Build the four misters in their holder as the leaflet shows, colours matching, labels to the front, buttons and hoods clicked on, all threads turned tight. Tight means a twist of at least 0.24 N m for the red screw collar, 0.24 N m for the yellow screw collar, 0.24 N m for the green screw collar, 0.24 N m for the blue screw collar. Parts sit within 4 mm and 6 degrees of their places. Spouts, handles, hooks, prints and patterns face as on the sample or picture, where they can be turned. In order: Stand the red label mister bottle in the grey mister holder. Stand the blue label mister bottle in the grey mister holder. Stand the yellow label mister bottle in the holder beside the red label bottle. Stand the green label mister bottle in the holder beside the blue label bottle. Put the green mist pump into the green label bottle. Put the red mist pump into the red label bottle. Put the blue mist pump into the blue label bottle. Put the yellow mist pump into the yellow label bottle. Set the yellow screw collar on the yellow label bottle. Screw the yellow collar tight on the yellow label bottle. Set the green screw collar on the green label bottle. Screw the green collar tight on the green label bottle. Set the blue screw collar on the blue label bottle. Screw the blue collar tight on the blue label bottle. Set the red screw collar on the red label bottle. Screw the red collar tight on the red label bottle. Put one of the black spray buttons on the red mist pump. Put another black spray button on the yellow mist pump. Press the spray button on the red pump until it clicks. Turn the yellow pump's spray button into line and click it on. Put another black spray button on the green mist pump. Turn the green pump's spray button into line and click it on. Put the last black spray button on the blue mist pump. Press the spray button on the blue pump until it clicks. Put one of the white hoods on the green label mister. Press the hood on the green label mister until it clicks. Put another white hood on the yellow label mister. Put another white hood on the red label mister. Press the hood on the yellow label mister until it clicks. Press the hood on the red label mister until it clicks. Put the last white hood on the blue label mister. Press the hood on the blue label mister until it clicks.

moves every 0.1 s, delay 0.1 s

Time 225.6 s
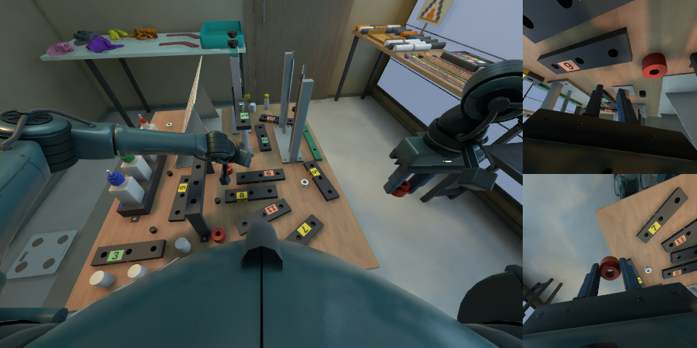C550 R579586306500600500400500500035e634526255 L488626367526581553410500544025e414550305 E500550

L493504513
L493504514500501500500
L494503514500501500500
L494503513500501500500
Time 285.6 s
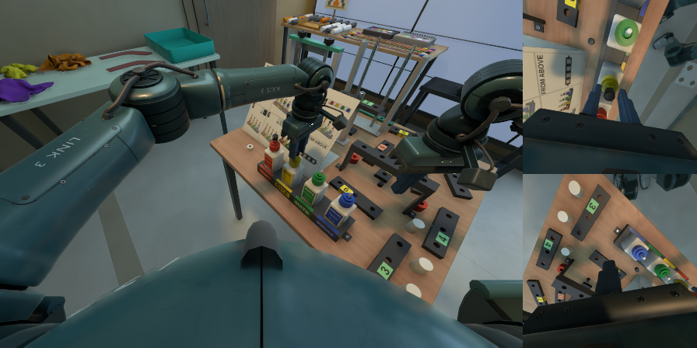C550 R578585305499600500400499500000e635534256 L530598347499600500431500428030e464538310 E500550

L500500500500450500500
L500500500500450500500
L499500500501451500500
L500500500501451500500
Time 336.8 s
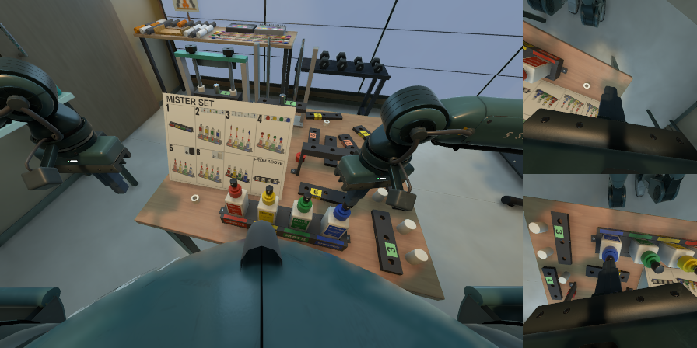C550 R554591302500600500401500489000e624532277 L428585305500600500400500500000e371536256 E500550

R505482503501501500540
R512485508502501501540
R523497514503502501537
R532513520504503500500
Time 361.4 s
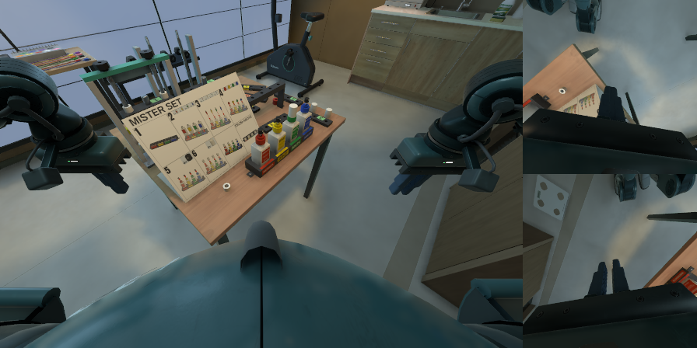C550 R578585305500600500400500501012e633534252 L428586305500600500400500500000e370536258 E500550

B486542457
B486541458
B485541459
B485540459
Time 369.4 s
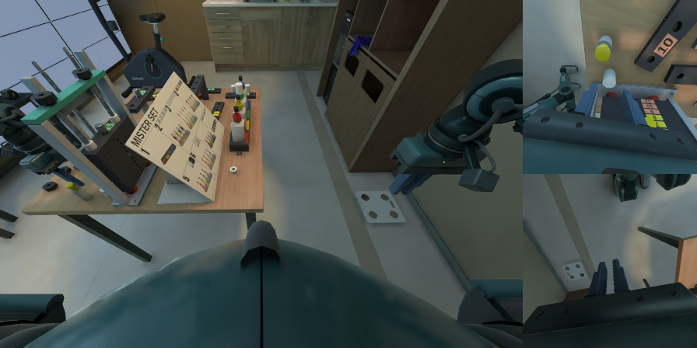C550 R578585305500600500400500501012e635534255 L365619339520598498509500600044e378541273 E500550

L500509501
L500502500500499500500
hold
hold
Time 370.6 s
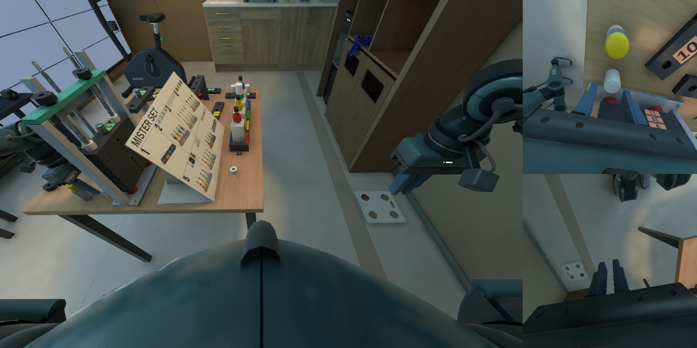C550 R578585305500600500400500501012e635534255 L370628337521598500499500600044e377543272 E500550

L501516502
L501515501
L500513501
L500511501
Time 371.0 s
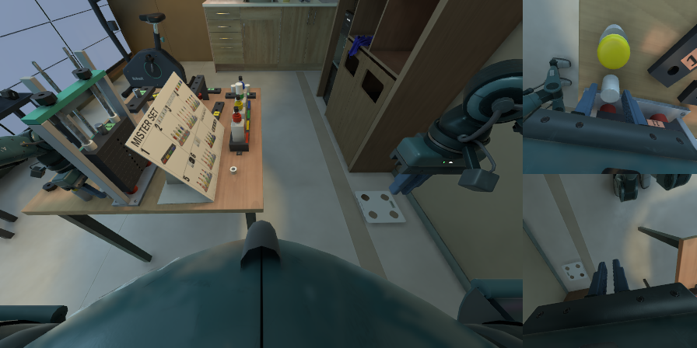C550 R578585305500600500400500501012e635534255 L370634338521598500498500600044e379546275 E500550

L500507500
hold
L500500500
L499500500500500500482
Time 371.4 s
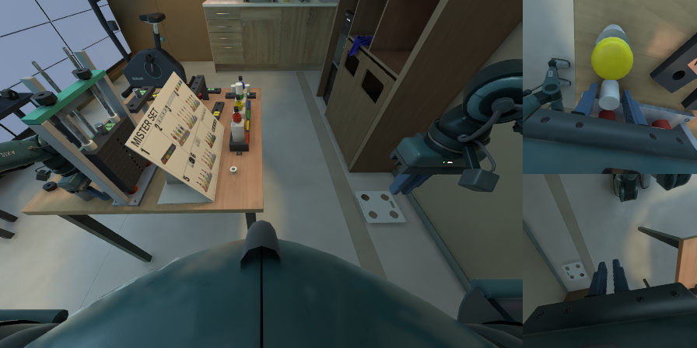C550 R578585305500600500400500501012e635534255 L370638338521598500499500600044e380548276 E500550

hold
hold
hold
hold
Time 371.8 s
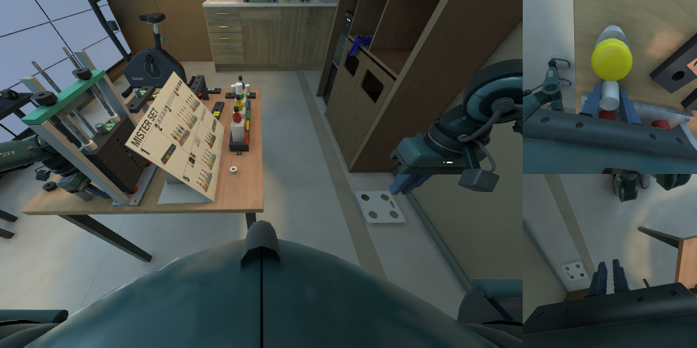C550 R578585305500600500400500501012e635534255 L370638338521598500499500600030e380548276 E500550

hold
L501493500
L501485499e496489497
L500475497
L499467495
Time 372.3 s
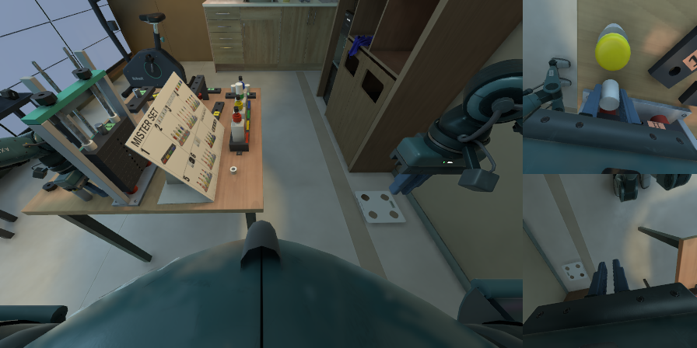C550 R578585305500600500400500501012e635534255 L370634338521598500499500600030e380546275 E500550

L499459495
L499454497
L500450498
L500447499
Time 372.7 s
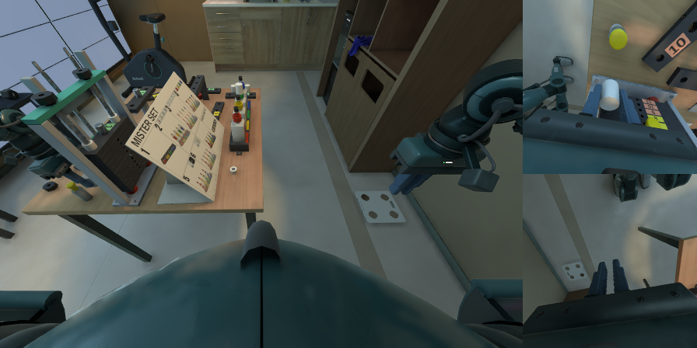C550 R578585305500600500400500501012e635534255 L370616337521598501498500600030e376539268 E500550

L500445499
L500446499
L500446499e500484496
L501446500
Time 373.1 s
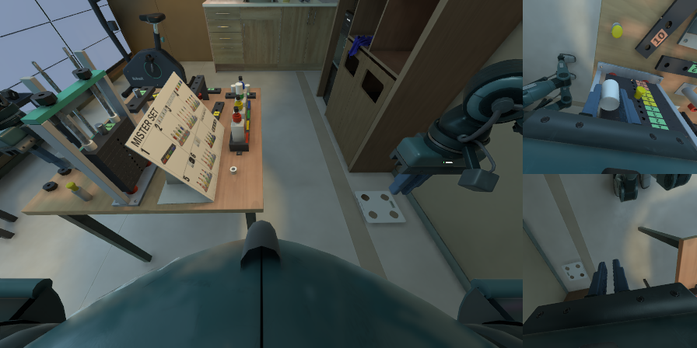C550 R578585305500600500400500501012e635534255 L370593337521598501498500600030e374533263 E500550

L501445500
L500446499
L500446499
L501446500
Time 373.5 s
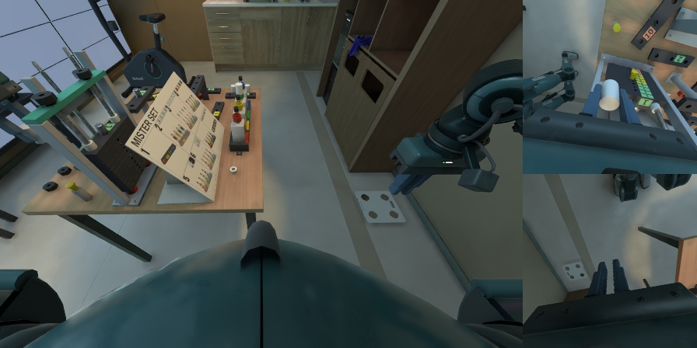C550 R578585305500600500400500501012e635534255 L370570337521598501498500600030e375527263 E500550

L501446499
L503446498e511476509
L512451493
L524458487
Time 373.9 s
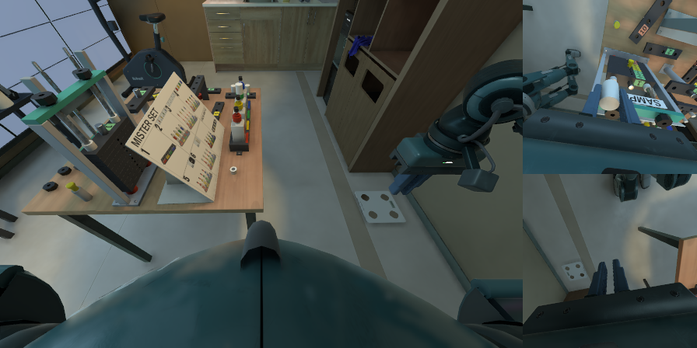C550 R578585305500600500400500501012e635534255 L371547336521598501498500600030e378518267 E500550

L536474482
L543490479
L547502477
L548509476
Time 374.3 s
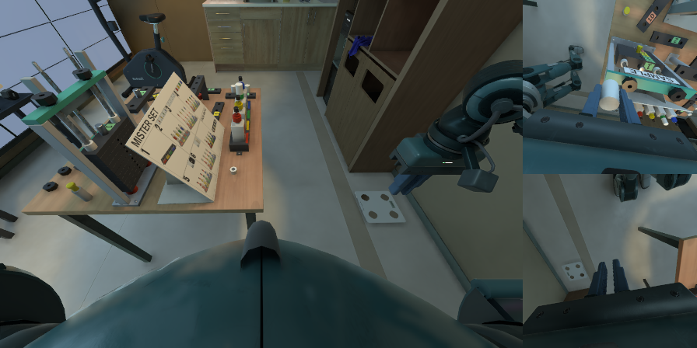C550 R578585305500600500400500501012e635534255 L386538328520598501498499600030e377516261 E500550

L549511476
L550512476e494508486
L549512476e496504489
L548513476
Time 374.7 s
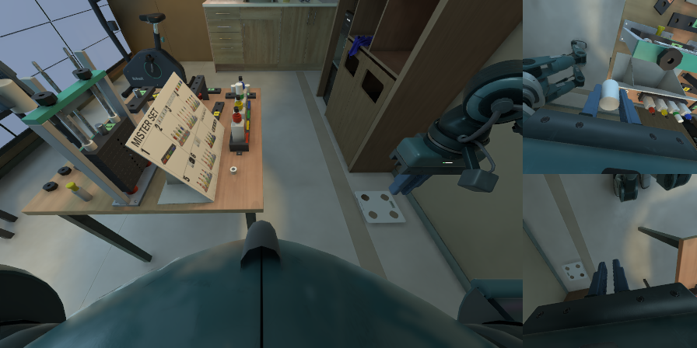C550 R578585305500600500400500501012e635534255 L407542318520598501498499600030e373521255 E500550

L546518478
L542526480
L534537485
L525545489
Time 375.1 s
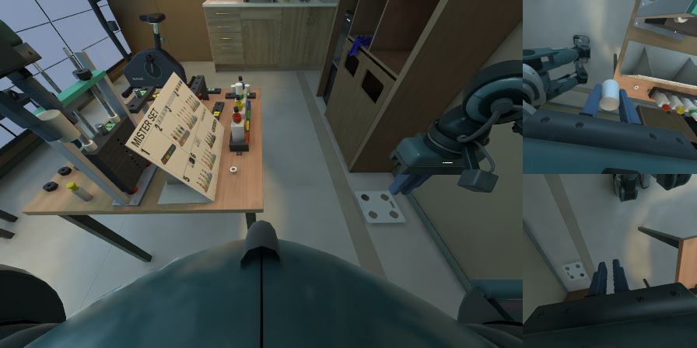C550 R578585305500600500400500501012e635534255 L425551309520598501498499600030e372523252 E500550

L514552494
L506554498500500500500
L502552500
L500545500
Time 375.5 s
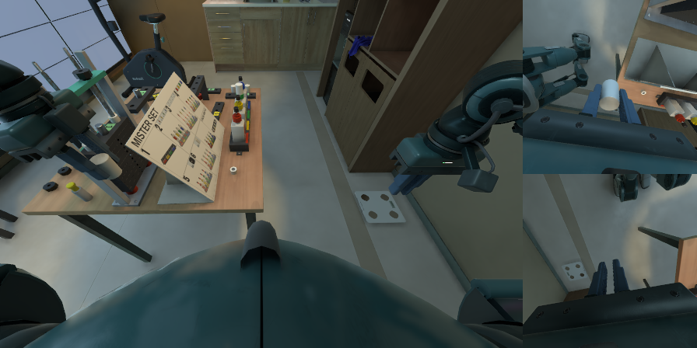C550 R578585305500600500400500501012e635534255 L430573307521598500498500600030e371529250 E500550

L499533501
L500521500
L500510500
hold
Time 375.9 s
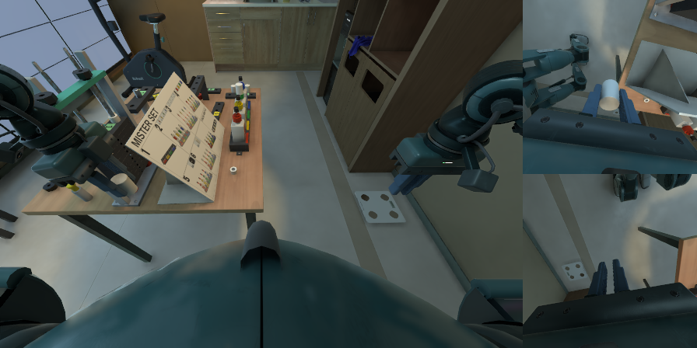C550 R578585305500600500400500501012e635534255 L430585306521598500499500600030e370533249 E500550

hold
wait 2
B501498502
B501496504
B502494507
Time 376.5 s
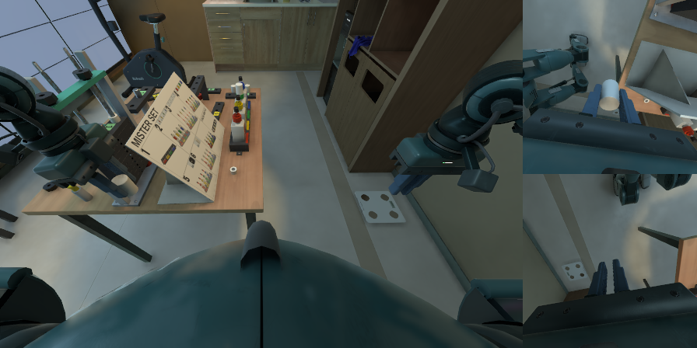C550 R578585305500600500400500501012e635534255 L430585307521598501498500600030e370533249 E500550

B503493509
B504491512
B504489514
B505486516
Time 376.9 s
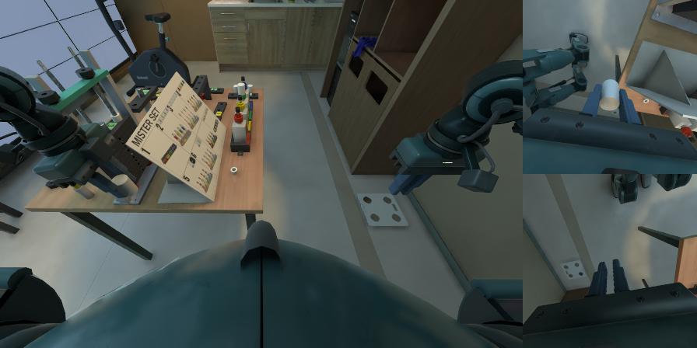C550 R578585305500600500400500501012e635534255 L430585307521598501498500600030e370533249 E500550

B505484518
B506483520
B507482522
B508480525
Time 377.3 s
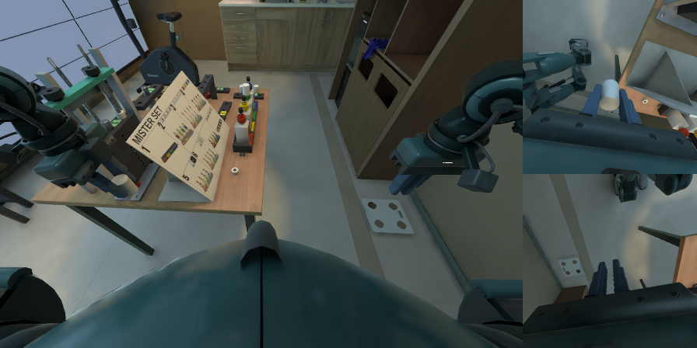C550 R578585305500600500400500501012e636534257 L430585307521598501498500600030e371533249 E500550

B509478527
B509476529
B510475530
B510473532
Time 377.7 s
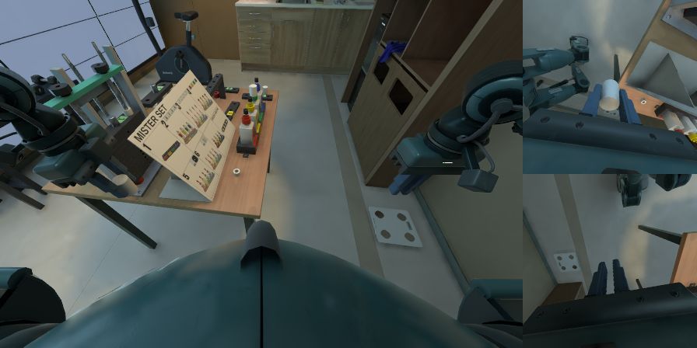C550 R578585305500600500400500501012e635534255 L430585307521598501498500600030e370533249 E500550

B511472534
B511471536
B512469538
B513468539
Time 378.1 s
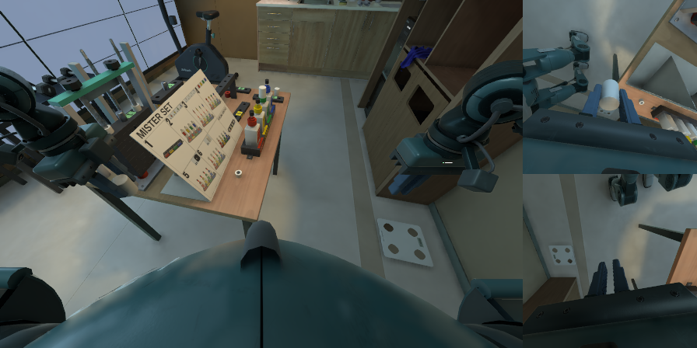C550 R578585305500600500400500501012e635534255 L430585307521598501498500600030e370533249 E500550

B513466540
B514465542
B514465543
B515464544
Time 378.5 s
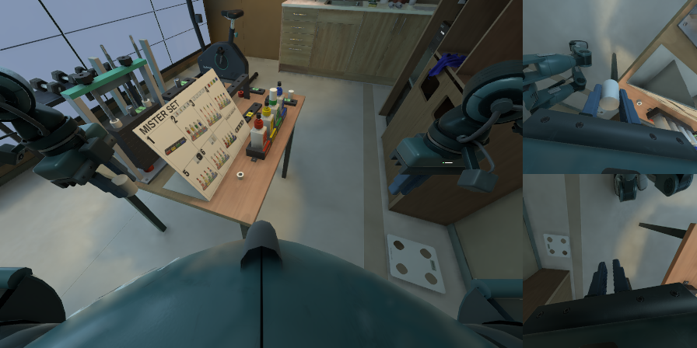C550 R578585305500600500400500501012e635534255 L430585307521598501498500600030e370533249 E500550

B515463545
B515461547
B515461547
B516461548
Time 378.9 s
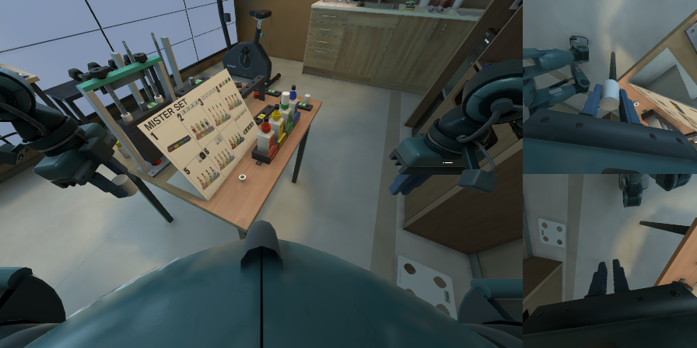C550 R578585305500600500400500501012e635534255 L430585306521598501498500600030e370534249 E500550

B517460549
B517460549
B517459550
B516459550
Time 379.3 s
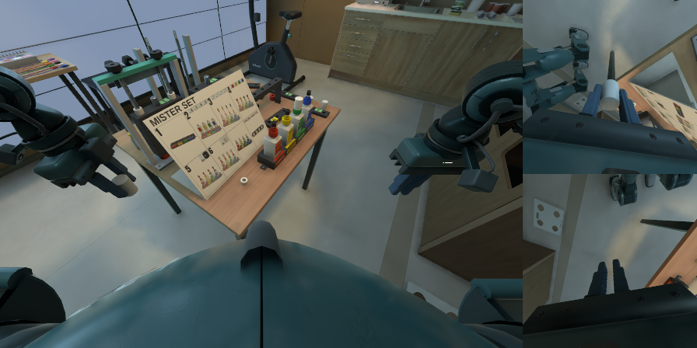C550 R578585305500600500400500501012e635534255 L430585306521598501498500600030e370534249 E500550

B516458551
B517458551
B517458551
B517458551
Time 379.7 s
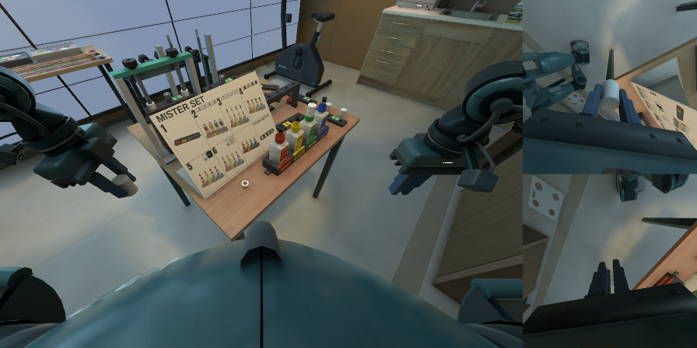C550 R578585305500600500400500501012e635534256 L430585307521598501498500600030e370534249 E500550

B517459551
B517459550
B517459550
B516459549
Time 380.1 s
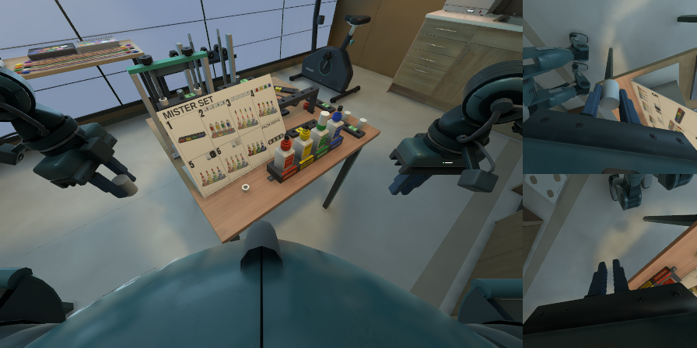C550 R578585305500600500400500501012e635534255 L430585307521598501498500600030e370534249 E500550

B516460549
B516461548
B516462547
B515462546
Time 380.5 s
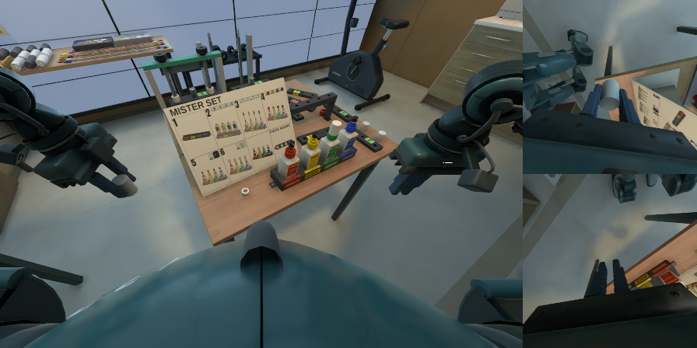C550 R578585305500600500400500501012e635534255 L430585307521598501498500600030e370534249 E500550

B515463545
B514464544
B514465543
B513466541
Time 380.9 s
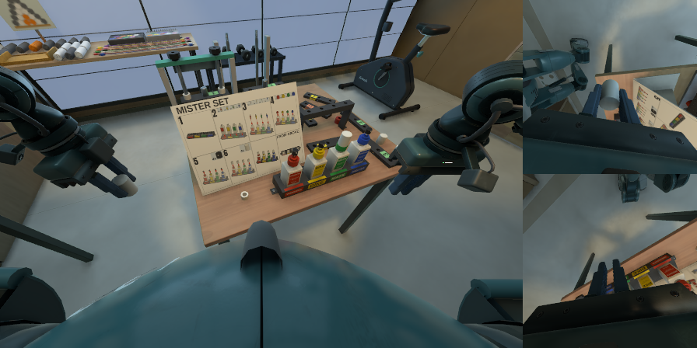C550 R578585305500600500400500501012e635534255 L430585307521598501498500600030e370534249 E500550

B513467540
B513468539
B512469538
B511471535
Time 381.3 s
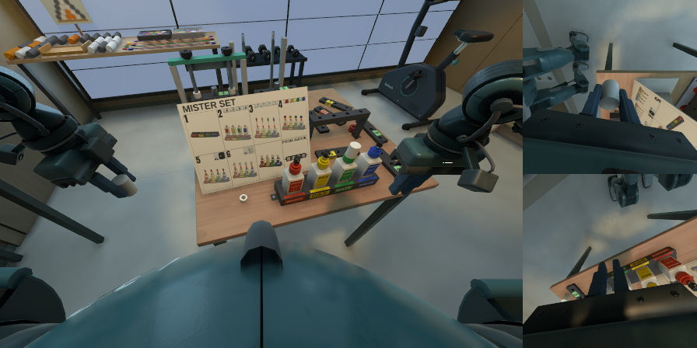C550 R578585305500600500400500501012e635534255 L430585307521598501498500600030e370534249 E500550

B511472534
B511473532
B510475530
B509477528
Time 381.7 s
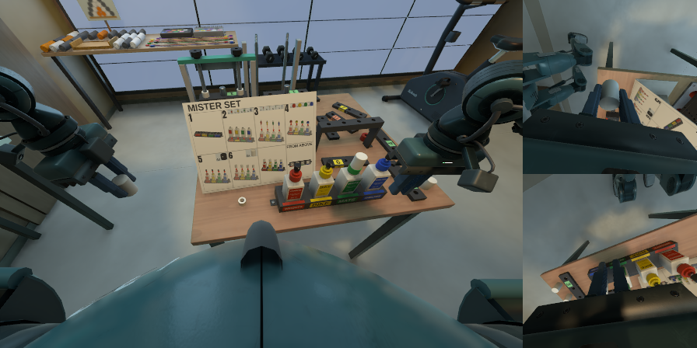C550 R578585305500600500400500501012e635534255 L430585306521598501498500600030e370533249 E500550

B508478526
B507480524
B507482522
B506484520
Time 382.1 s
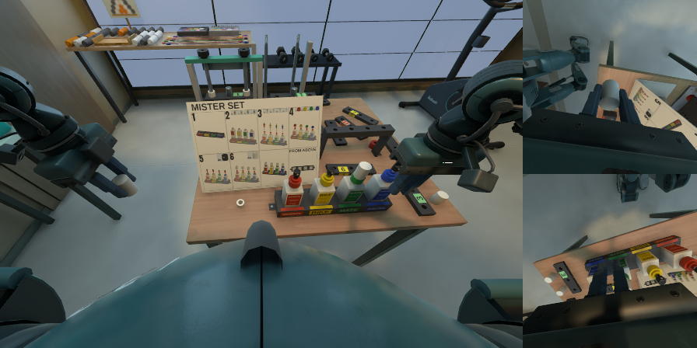C550 R578585305500600500400500501012e635534255 L430585306521598501498500600030e370533249 E500550

B505485518
B504487515
B504489513
B504491511
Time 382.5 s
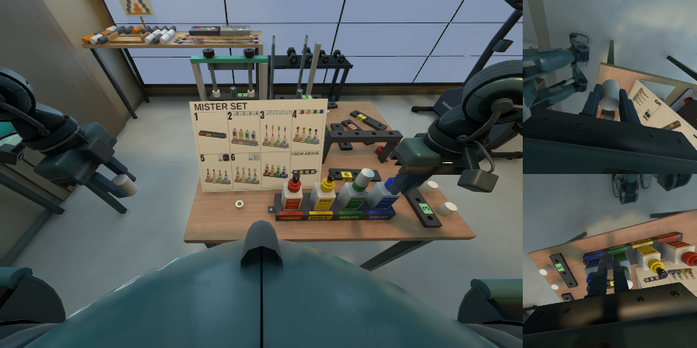C550 R578585305500600500400500501012e635534255 L430585307521598501498500600030e370533249 E500550

B503493509
B502495506
B501497504
hold
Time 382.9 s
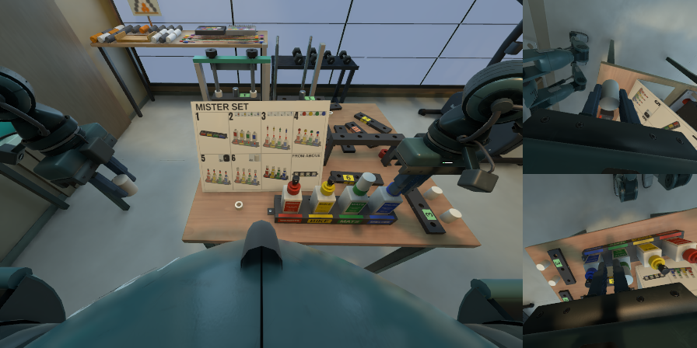C550 R578585305500600500400500501012e635534255 L430585306521598501498500600030e370533249 E500550

hold
hold
R501495500
R503490502500502500532
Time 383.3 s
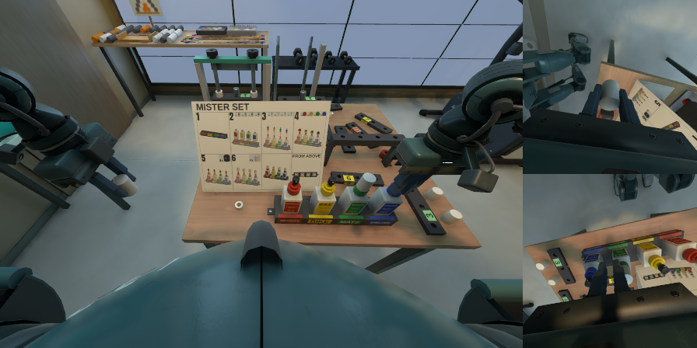C550 R578585305500600500400500501012e635534255 L430585307521598501498500600030e370533249 E500550

R510489509500505500500
R520493516500508500500
R531504524500512500500
R539514530500515500500
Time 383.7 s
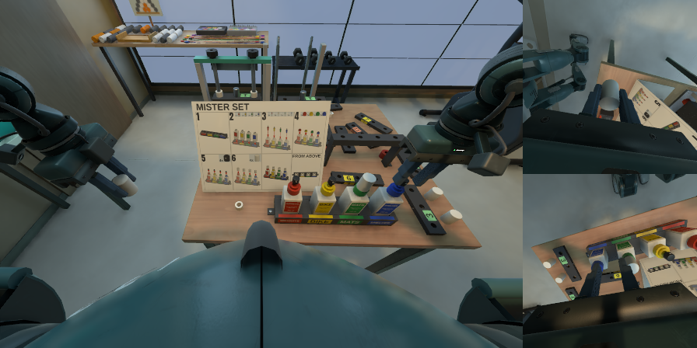C550 R584582309500600500400500510036e635534255 L430585307521598501499500600030e370533249 E500550

R542518532500517500500
R543518532500517500500
R544519528500517500500
R547521523501518499500
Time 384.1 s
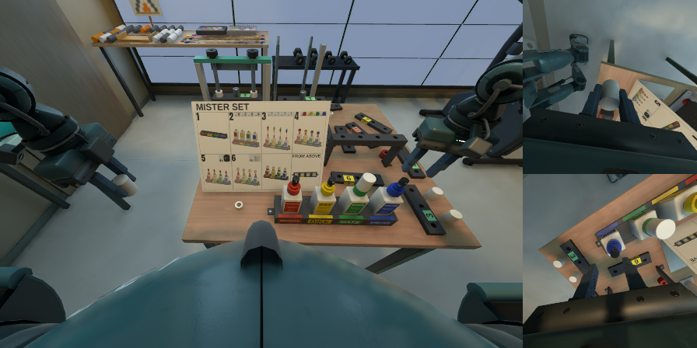C550 R602589322499600500406499533044e635535255 L430585306521598501498500600030e370533249 E500550

R550521514501518499500
R551520504500519500500
R551520493500519500500
R550519486501518500500
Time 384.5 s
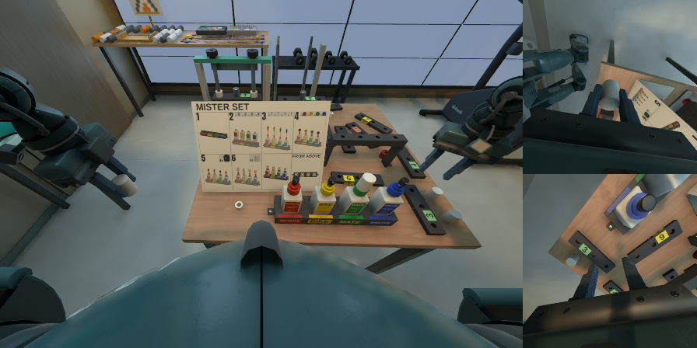C550 R623598326499600500418500557044e636538254 L430585306521598501498500600030e370533249 E500550

R550519482501517499500
R549520481500517499500
R544525481500517500500
R538531483500516500500
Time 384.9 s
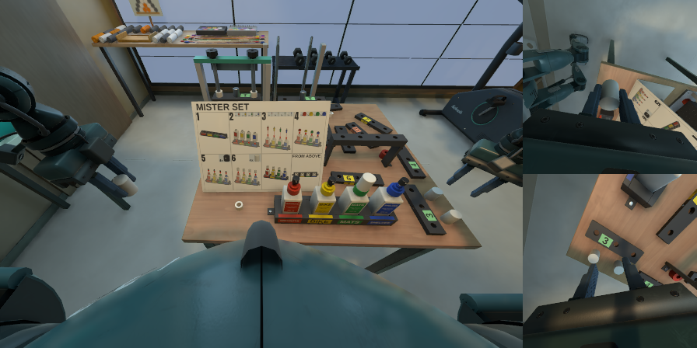C550 R643606319500600500435500576044e637540245 L430585307521598501498500600030e370533249 E500550

R528537488500514500500
R517537494500511500500
R508529498500507500500
R503519499
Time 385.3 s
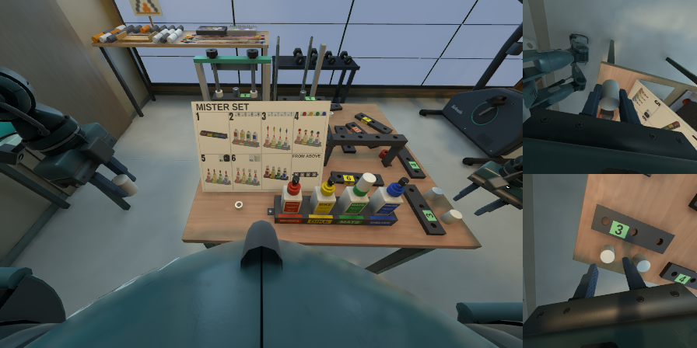C550 R654621314499600500450500587044e637542244 L430585306521598501498500600030e370533249 E500550

R501509499500501499500
R500503500
hold
hold
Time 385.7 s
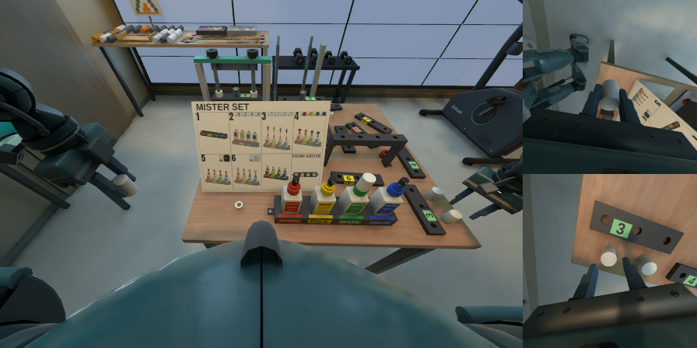C550 R654624314500600500452500588044e637542246 L430585307521598501498500600030e370533249 E500550

R499506499
R498514498
R498523498
R499527499
